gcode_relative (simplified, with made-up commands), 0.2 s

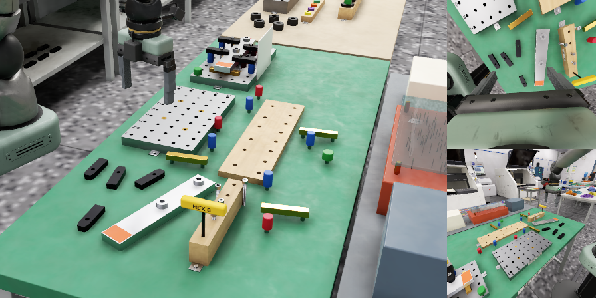R 112 -420 1058, 0 0 -100, 0 -100 0, 110. Base. Camera -666 -1195 1547, 70 51 -50, 61 -79 3

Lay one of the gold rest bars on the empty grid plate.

M100 (base) 29.2 9.8 -0.7
